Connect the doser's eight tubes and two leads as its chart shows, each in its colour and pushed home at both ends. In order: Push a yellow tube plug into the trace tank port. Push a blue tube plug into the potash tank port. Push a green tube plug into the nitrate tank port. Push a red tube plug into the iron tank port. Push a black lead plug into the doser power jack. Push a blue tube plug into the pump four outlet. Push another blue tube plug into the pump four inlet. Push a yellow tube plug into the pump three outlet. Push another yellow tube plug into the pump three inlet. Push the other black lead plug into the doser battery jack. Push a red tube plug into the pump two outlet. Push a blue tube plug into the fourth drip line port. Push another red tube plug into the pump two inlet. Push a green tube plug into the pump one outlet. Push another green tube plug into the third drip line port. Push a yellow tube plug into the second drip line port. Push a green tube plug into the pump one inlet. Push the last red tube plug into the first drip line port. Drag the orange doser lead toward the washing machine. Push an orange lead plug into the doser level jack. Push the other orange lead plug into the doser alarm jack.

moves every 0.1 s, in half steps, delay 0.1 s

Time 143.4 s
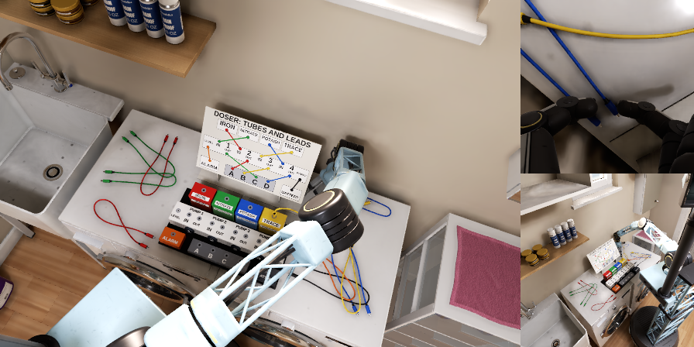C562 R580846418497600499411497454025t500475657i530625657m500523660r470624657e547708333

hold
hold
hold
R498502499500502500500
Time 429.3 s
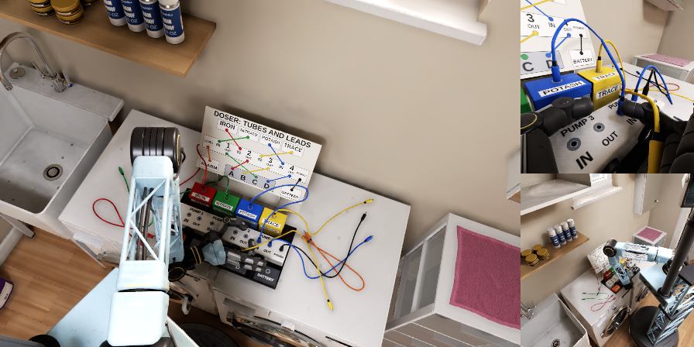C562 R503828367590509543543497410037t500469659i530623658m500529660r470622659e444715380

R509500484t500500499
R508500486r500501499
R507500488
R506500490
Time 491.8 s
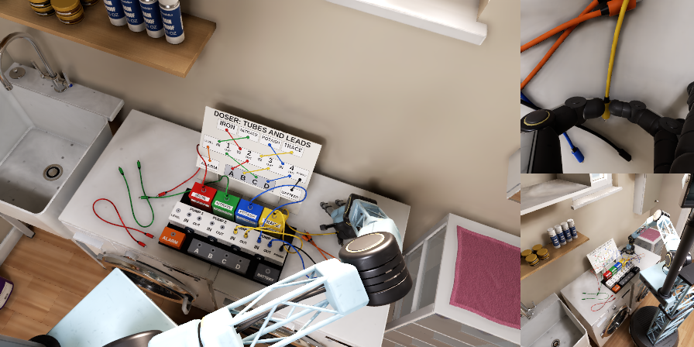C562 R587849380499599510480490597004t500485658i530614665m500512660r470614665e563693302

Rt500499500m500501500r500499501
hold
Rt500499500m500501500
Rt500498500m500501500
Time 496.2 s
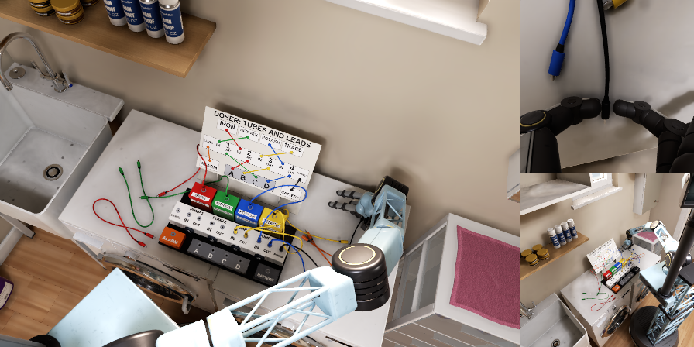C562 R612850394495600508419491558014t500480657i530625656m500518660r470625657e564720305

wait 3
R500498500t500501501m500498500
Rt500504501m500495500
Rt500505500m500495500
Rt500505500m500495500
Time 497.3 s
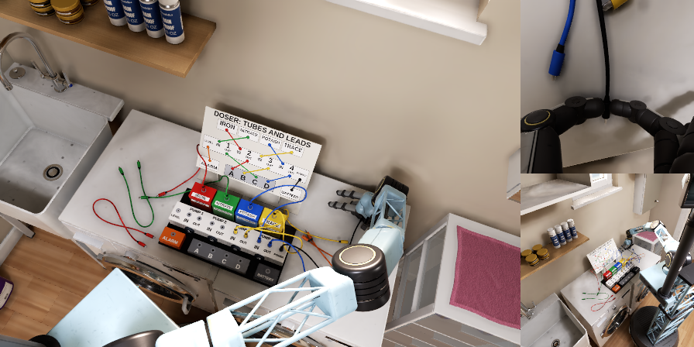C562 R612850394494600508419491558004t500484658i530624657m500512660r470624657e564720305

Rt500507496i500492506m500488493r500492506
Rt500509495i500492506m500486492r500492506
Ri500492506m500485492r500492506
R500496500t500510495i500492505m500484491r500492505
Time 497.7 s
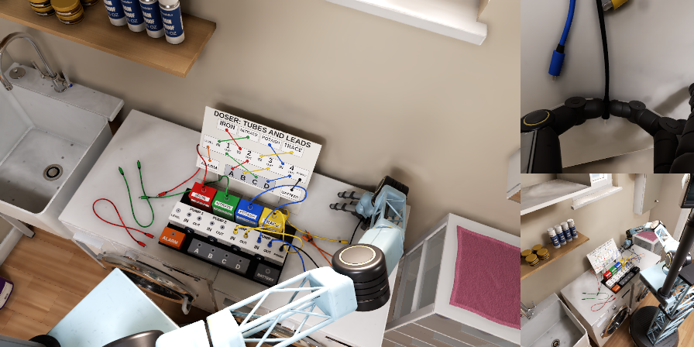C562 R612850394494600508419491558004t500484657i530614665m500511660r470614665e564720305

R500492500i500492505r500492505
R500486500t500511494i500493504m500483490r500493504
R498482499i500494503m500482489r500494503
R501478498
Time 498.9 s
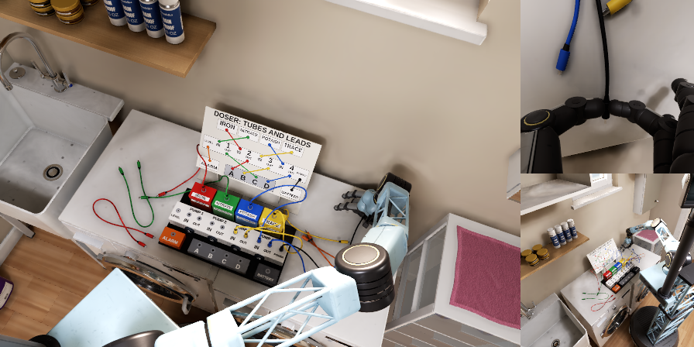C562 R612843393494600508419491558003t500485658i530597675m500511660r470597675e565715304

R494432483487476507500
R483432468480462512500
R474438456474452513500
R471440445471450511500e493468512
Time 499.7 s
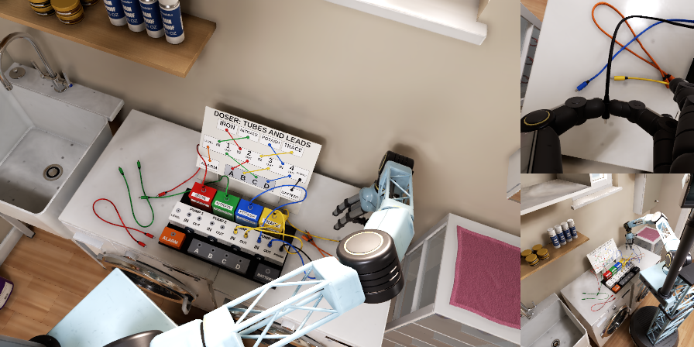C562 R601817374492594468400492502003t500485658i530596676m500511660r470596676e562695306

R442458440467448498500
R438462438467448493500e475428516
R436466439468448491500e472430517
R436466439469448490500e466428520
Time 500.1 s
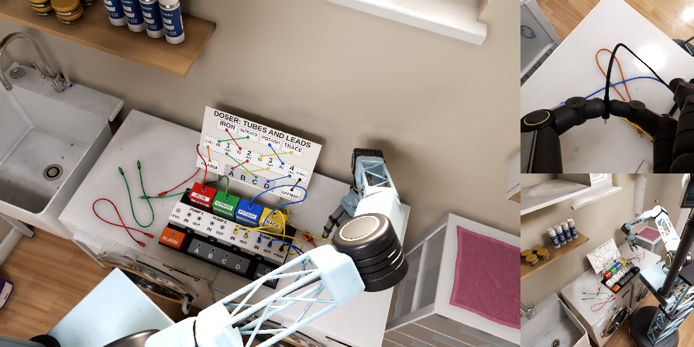C562 R591810362509587451405493470003t500485658i530595676m500511660r470595676e559683307

R436466439469448485500e461430524
R434466438471448482500
R428470440474448481500
R425474442475448479500e448444540
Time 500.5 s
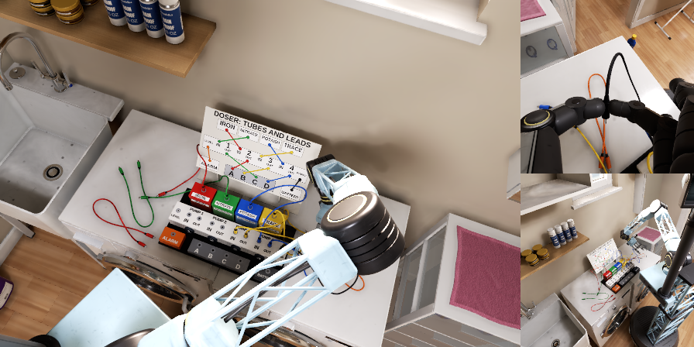C562 R578803350539573444422495438003t500485658i530595676m500511660r470595676e551668311

R418486450479448477500e449466550
R410496459481448473500e450490566
R406506468483448472500e446514584
R404512474486448472500e442536596
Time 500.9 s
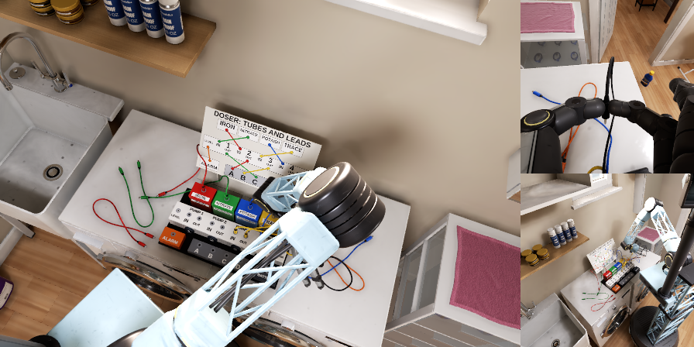C562 R561800340570556457450496414003t500485658i530595676m500511660r470595676e540659321

R406514475490448469500e440560604
R406516475492450468500e437582609
R410518480496450470500e433602609
R415522485498452471500e425622607
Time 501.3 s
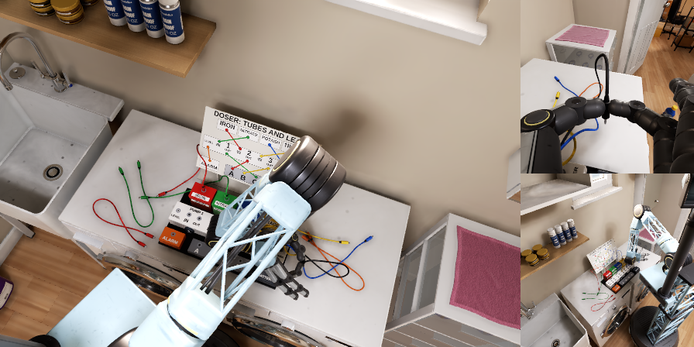C562 R542803335592537485484497401003t500485658i530595676m500511660r470595676e528670341

R422528493499456472500e422632599
R431532501503458474500e419642583
R440536505505460475500e413634575
R453534506504468480500e398612564
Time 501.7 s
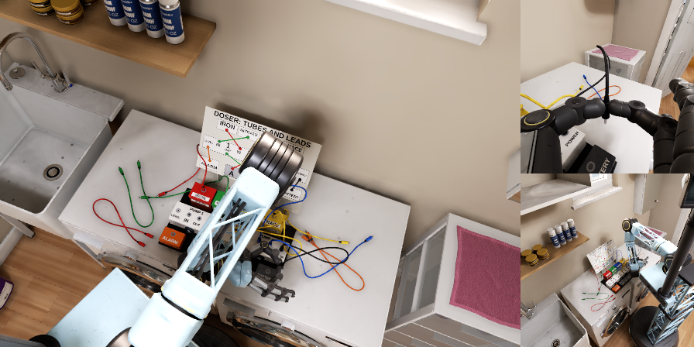C562 R526808335597520516516499401003t500485658i530595676m500511660r470595676e513695361

R464532507505474482500e379588561
R471530507506476485500e368578552
R473534508507476488500e365580542
R486550504506478490500e373592528
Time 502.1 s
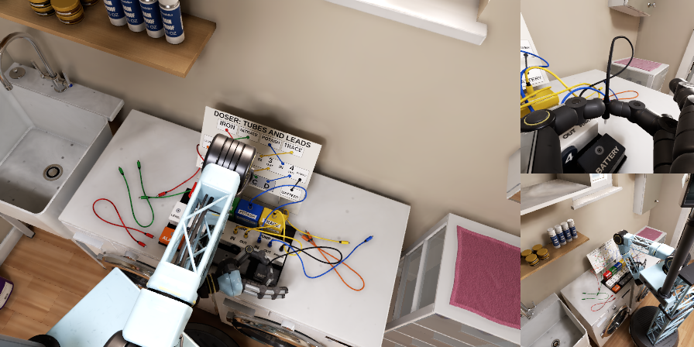C562 R519815337593507536536500407003t500485658i530595676m500511660r470595676e489716374

R498566503506482490500e378604514
R507566504504488493500e399586505
R508554502e422556500
R506530501e459522500
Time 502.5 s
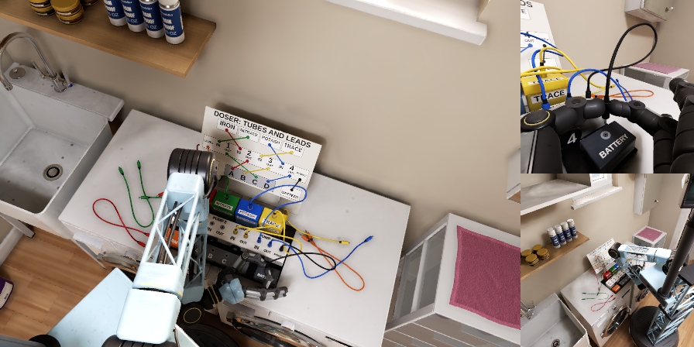C562 R519827338588500547547501412003t500485658i530595676m500511660r470595676e463736377

hold
hold
hold
hold
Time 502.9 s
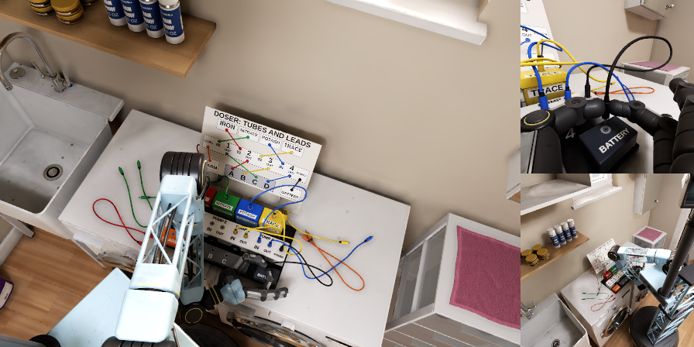C562 R519830338589500546546501411003t500485658i530595676m500511660r470595676e458739377

hold
R501502498
hold
hold
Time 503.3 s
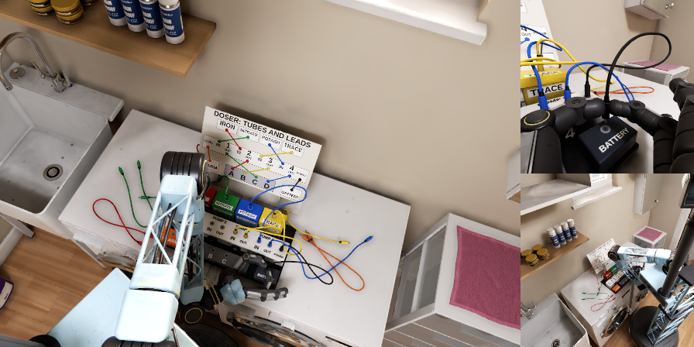C562 R519830338589500546546501411003t500485658i530595676m500511660r470595676e458739377

hold
hold
hold
hold
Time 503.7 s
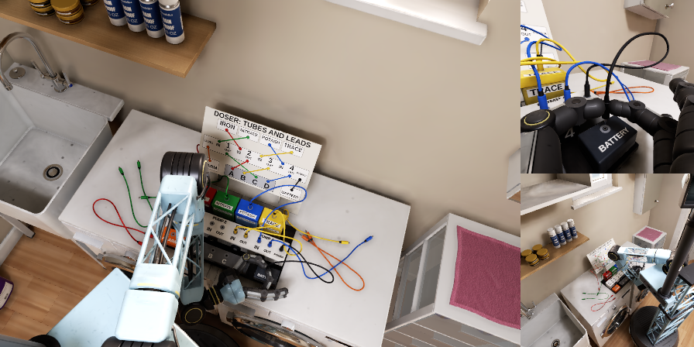C562 R519830338589500546546501411003t500485658i530595676m500511660r470595676e458739377

hold
hold
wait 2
R500504500498500499500e484504500
R500508500e473510499
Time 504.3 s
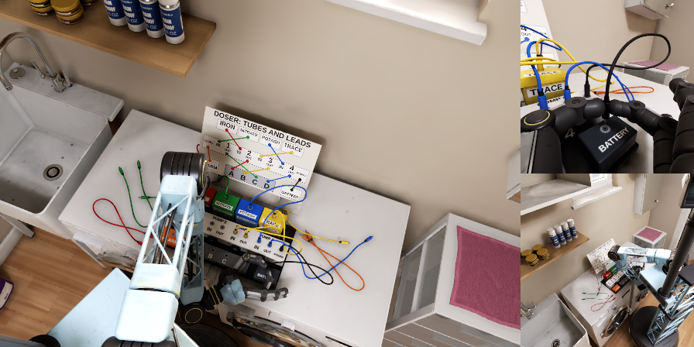C562 R519830338589500546546501411003t500485658i530595676m500511660r470595676e458739377

R498510499e466512499
R500510500e466510499
R503508502e469508499
R505508503e471508498
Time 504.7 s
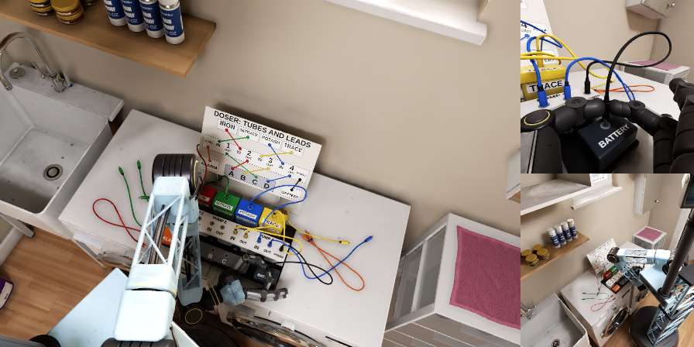C562 R519832338589500546546500411003t500485658i530595676m500511660r470595676e452741377

R503510502e470510497
R500510500e468512496
R498510499e466512495
R497510498e466512495
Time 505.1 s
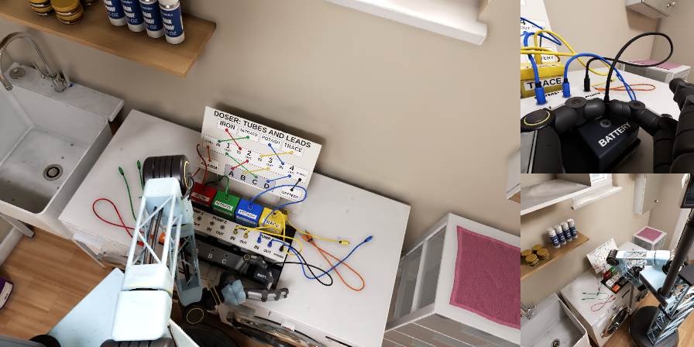C562 R520834338589500546546500411003t500485658i530595676m500511660r470595676e445743376

R496512500e464512494
R497514501e467514493
R497514501e468516491
R498516499e467514493
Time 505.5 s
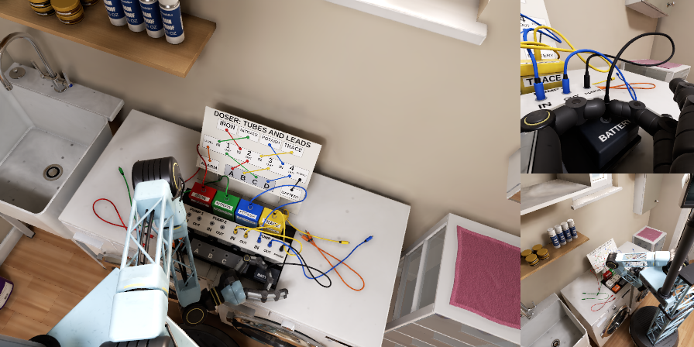C562 R520836338589500546546499411003t500485658i530595676m500511660r470595676e438746375

Re476512494
R497510501
hold
hold
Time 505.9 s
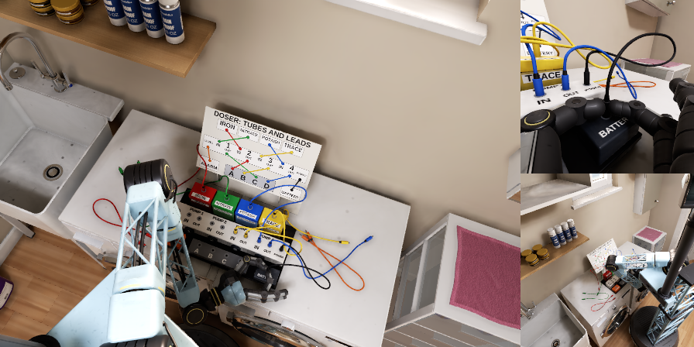C562 R520838338589500546546499411003t500485658i530595676m500511660r470595676e433748374

hold
hold
hold
hold
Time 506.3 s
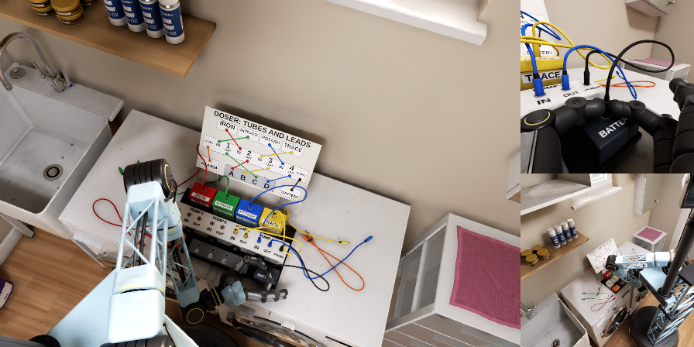C562 R520838338589500546546499411003t500485658i530595676m500511660r470595676e433748374

hold
hold
hold
hold
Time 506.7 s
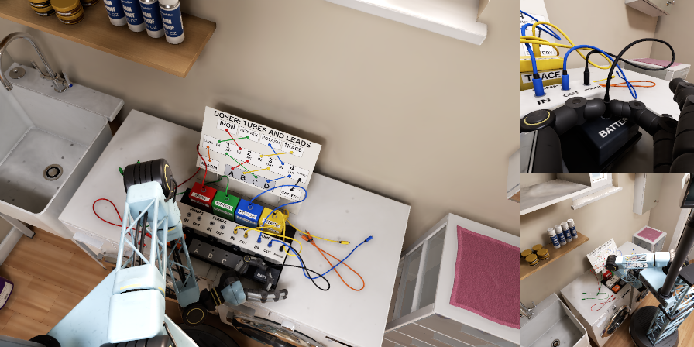C562 R520838338589500546546499411003t500485658i530595676m500511660r470595676e433748374

R500500500
hold
hold
hold
hold
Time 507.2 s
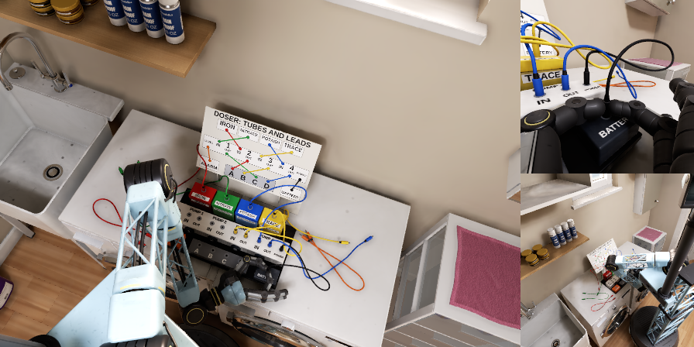C562 R520838338589501546546499411003t500485658i530595676m500511660r470595676e434747374

Rt500507496m500487492
Rt500499500m500499500
Rm500501500
Rt500499500
Rt500499500m500501500
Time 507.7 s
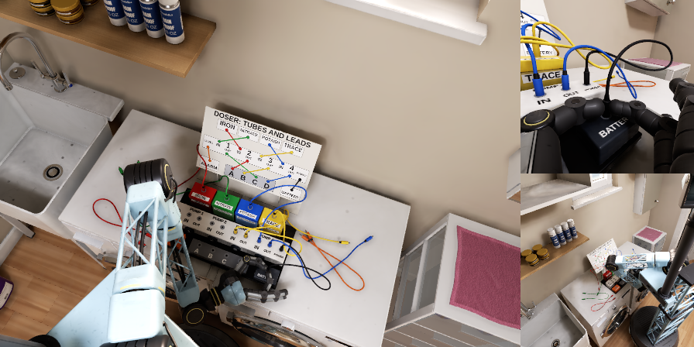C562 R520837338589501546546499411005t500484658i530595676m500512661r470595676e434747374

Rt500498500m500501500
Rt500495500i500502499m500505500r500502499
Rt500493500i500514492m500509499r500515492
Rt500495500i500517491m500507499r500517491
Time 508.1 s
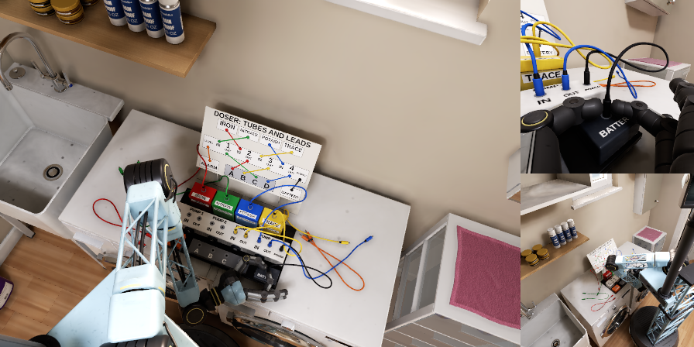C562 R520838338589501546546499411014t500480658i530599674m500517661r470600674e434747374

Ri500516490m500503500r500516490
Ri500514491r500515489
Ri500512491r500512491
Ri500509493r500509493
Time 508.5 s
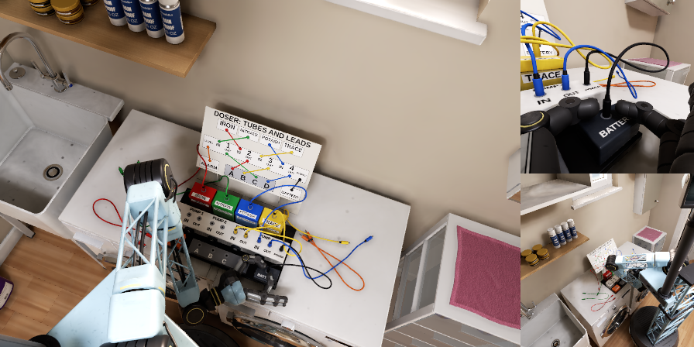C562 R520838338589501546546499411020t500478658i530618662m500520660r470618662e434747374

hold
R491498495i500503497
R475496488e473504494
R459480479r500501499e449496492
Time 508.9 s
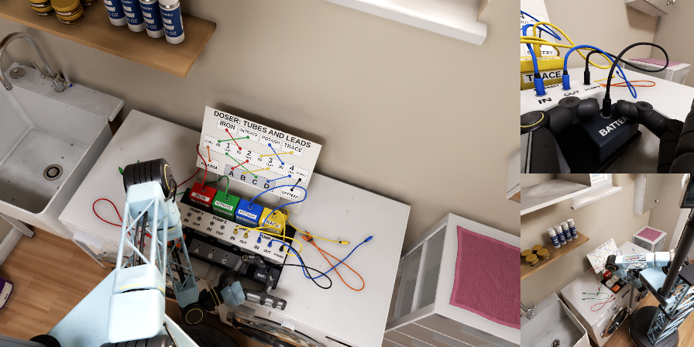C562 R518837338589501546546499411020t500477658i530623658m500520660r470624658e433747374

R450456475i500503497e451476498
R451436477502508501500e454442504
R461430483501522503500r500502498e445404508
R472430493498534503500i500504496e440376505
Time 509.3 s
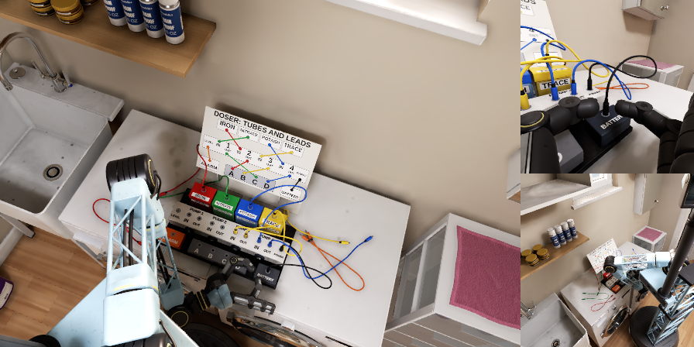C562 R509827333590501543543500410020t500477658i530622660m500520660r470623659e423742374

R479442504499540506500e452368501
R486454513499544506500
R487460520501546507500i500503497m500499499r500502498e473370492
R483462530501550507500t500502499i500502498m500496498r500501499e462374481
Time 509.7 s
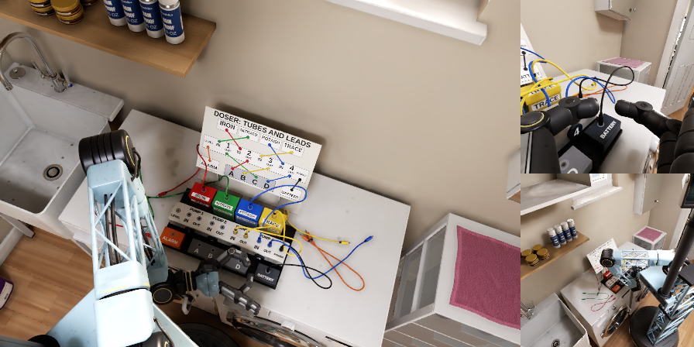C562 R505816333598506516517499401020t500477658i530622660m500520660r470623659e415715375

R472462537502554508500t500501500i500503497m500498500r500502498e493374484
R471462544501558510500t500501500i500503497m500498500e563376498
R476462546503562511500t500504499i500501499m500495498r500500499
R472462546503564511500t500500501i500504496m500499500r500503497
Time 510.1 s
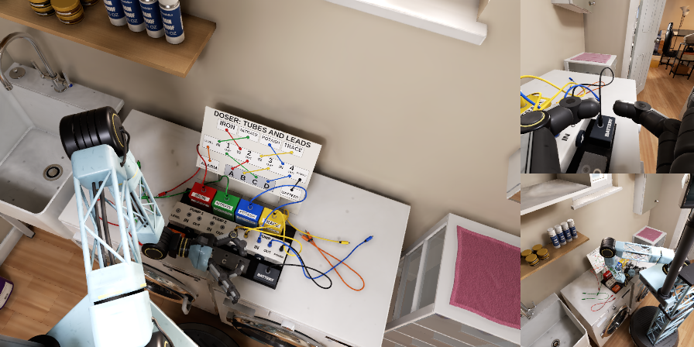C562 R499808340597512479479500402016t500478657i530620661m500518660r470621660e415690373

R465464547504564509500t500501501i500503497m500501501r500505496
R463468546507564508500i500505496r500503497
R461474545507564508500m500502501r500504496
R458480543507562508500
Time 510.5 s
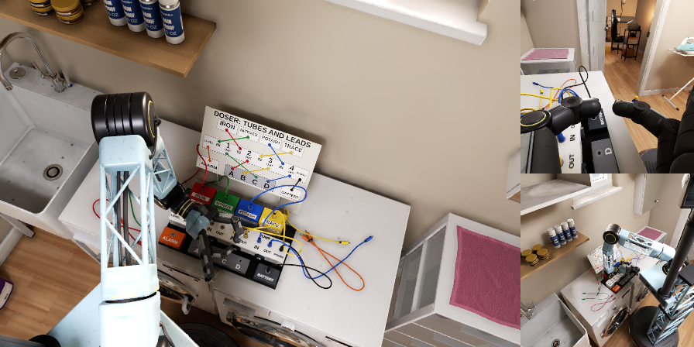C562 R491801349578519440439500421014t500480658i530620661m500517660r470622659e436674372

R455484539508562507500i500504496
R454486538509564505500
R455488537509564505500i500503497
R455488537509564505500i500504496
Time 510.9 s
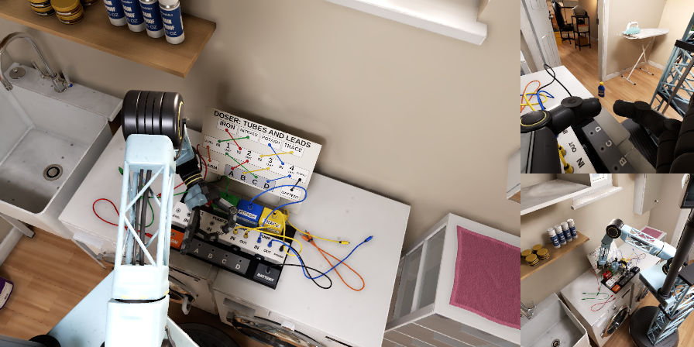C562 R480797356544527414411500454015t500480658i530622660m500518660r470625657e451672372

R455488537510564503500
R456488535511564501500
R455488532509564500500
R455486532509564500500e558488486
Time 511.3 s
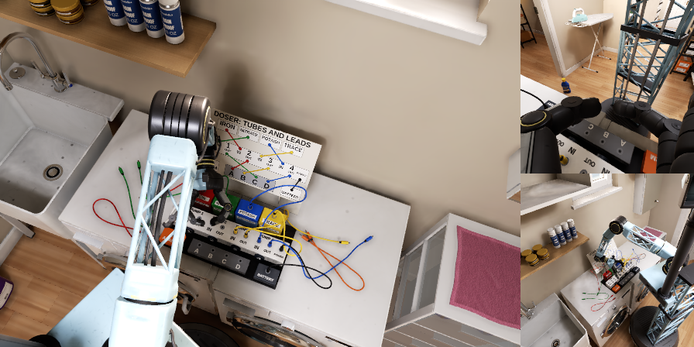C562 R469795363503534406400501497015t500480658i530622660m500518660r470625657e464671371

R455486532510564499500e554478482
R455488532511564497500e554470477
R456488530511566497500e554466473
R460486535511566497500
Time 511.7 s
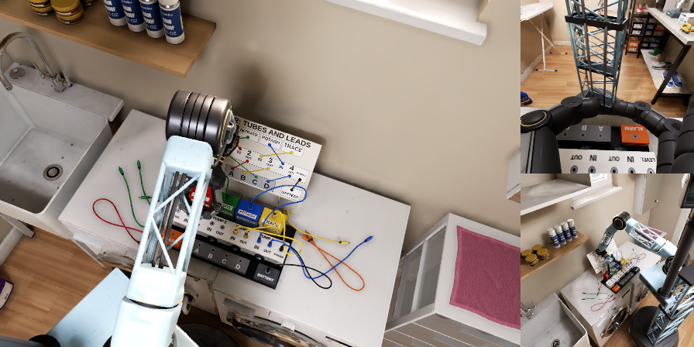C562 R458792370464540416408501540015t500480658i530622660m500518660r470625657e475667368

R465486542509564496500
R473486549508564493500
R480488553508564493500
R489486558508564493500e535454462
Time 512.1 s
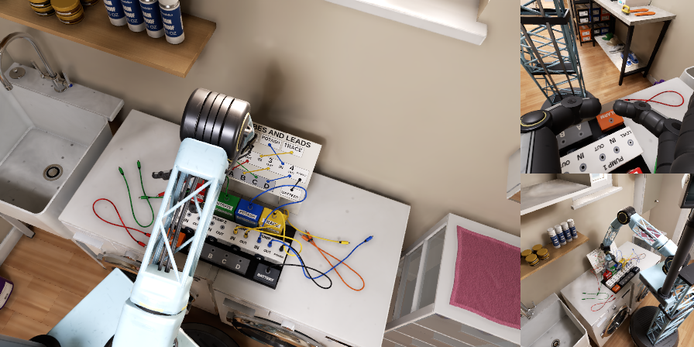C562 R449790379434547442435501576015t500480658i530622660m500518660r470625657e484660362

R495486559507564492500
R496486560506566490500
R497488558504564489500
R497488558503564490500
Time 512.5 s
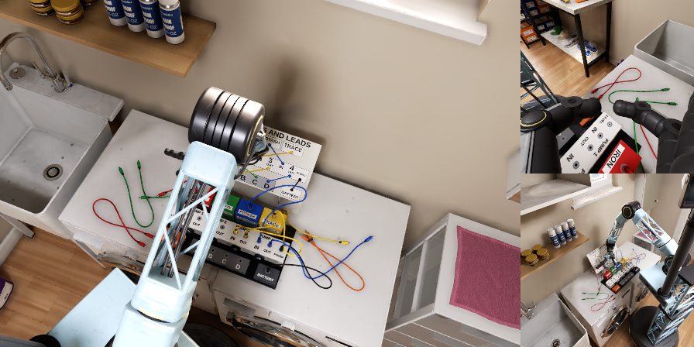C562 R447787392418553477474501597015t500480658i530622660m500518660r470625657e490650354

R495488559503564490500e507452463
R495488554501560489500e496452466
R496488548501554489500e494458469
R498492540500544491500e496468475
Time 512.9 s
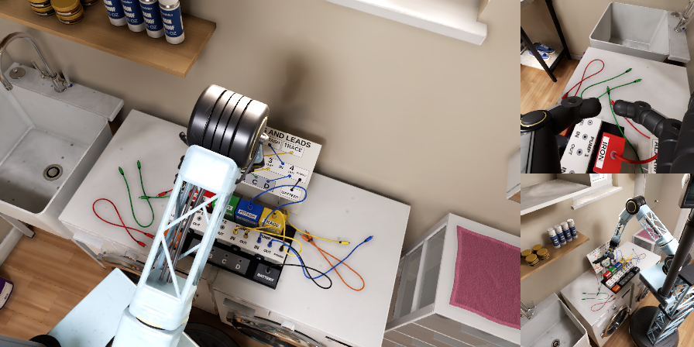C562 R445784406421560516520501598015t500480658i530622660m500518660r470625657e490639346

R500494530501532494500e496478482
R502498517501518498500
R503498506501508498500
hold
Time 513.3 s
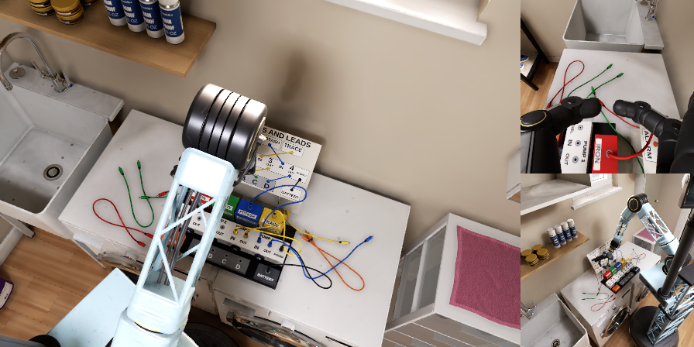C562 R444784410426561527535501594015t500480658i530622660m500518660r470625657e490636344

hold
R487516507499492493500
R474534513495480484500
R459552521495470476500
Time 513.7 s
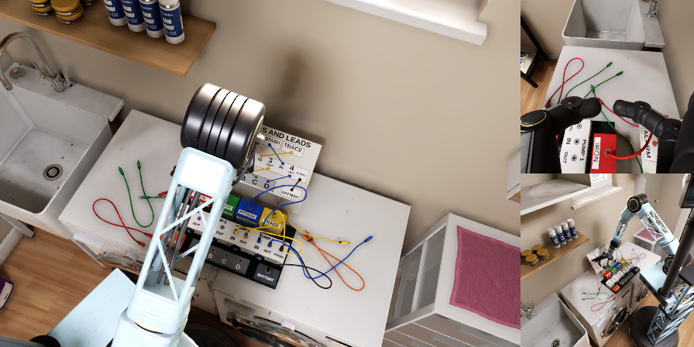C562 R443786410427564524531500595015t500480658i530622660m500518660r470625657e489636344

R450562525494466469500
R446570523496462466500
R445574524500460463500e418538548
R451582523503458463500e417546546
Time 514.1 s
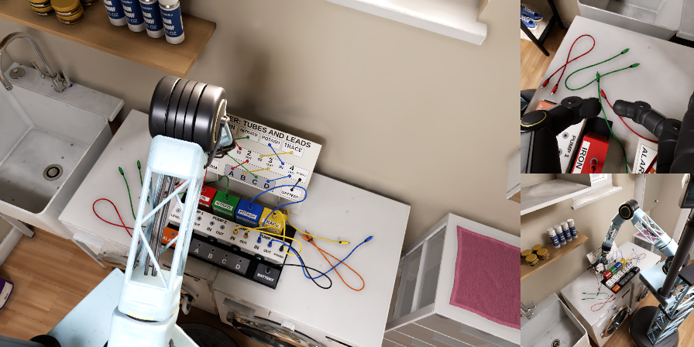C562 R433800415439579504506499600015t500480658i530622660m500518660r470625657e473643355

R463588518505458462500e408548543
R475594509508458461500e401550539
R484596505511458460500
R493598501514458462500
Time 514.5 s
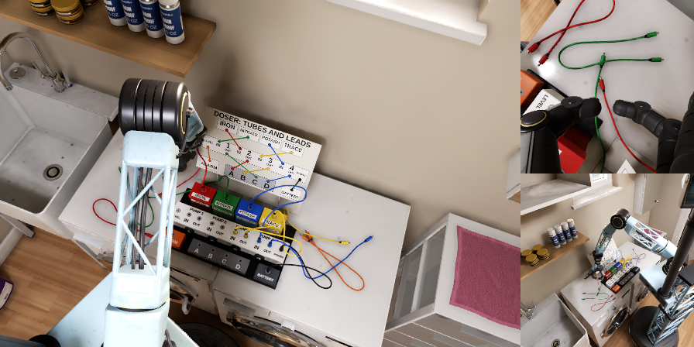C562 R427819418462592492475497597015t500480658i530622660m500518660r470625657e456654364

R497596498518458464500
R497586496517466470500
R499574497513474477500
R501560498508484486500
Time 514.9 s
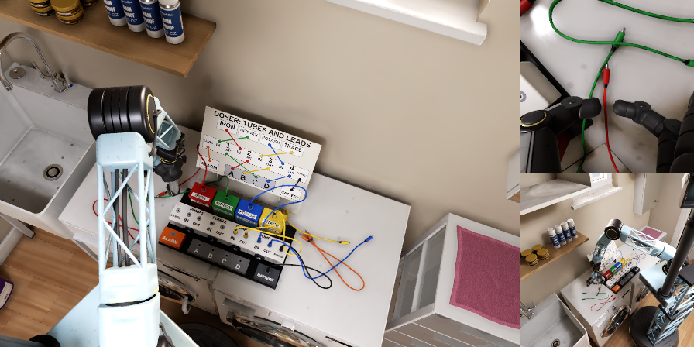C562 R426838418485599495449496586015t500480658i530622660m500518660r470625657e438666369

R503546499
R501526498
R501510498
hold
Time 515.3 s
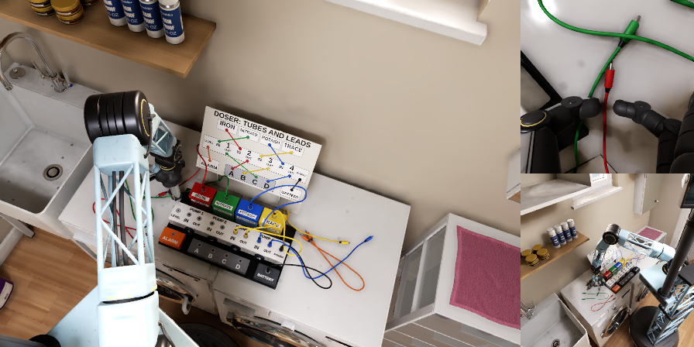C562 R426847418489599497445497583015t500480658i530622660m500518660r470625657e433673372

hold
hold
R503502499
R504506500503500499500t500500499
R509508500
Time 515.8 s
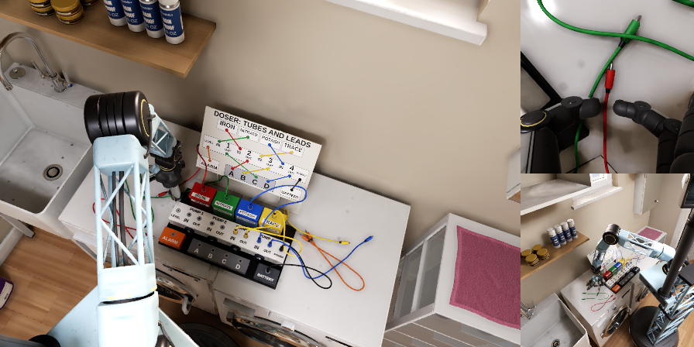C562 R426847418489599497445497583015t500480658i530622660m500518660r470625657e433673372

R507510499
R499496497
Rt500499500
hold
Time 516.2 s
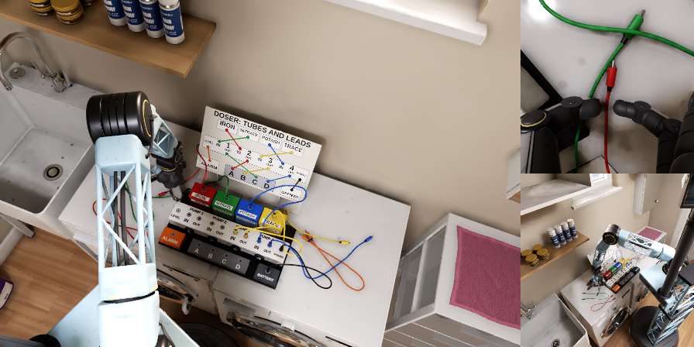C562 R427847418489599497445496583014t500480657i530622660m500518660r470625657e433674372

hold
hold
hold
R501500498t500503500i500503497m500496500
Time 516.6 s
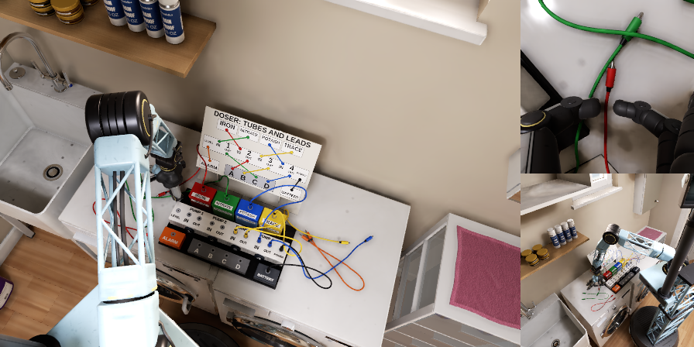C562 R427847418489599498445496583015t500480658i530622660m500518660r470625657e433673372

Rt500505500m500495500
Rm500495500
Rt500504500m500495500
Rt500503500m500495500
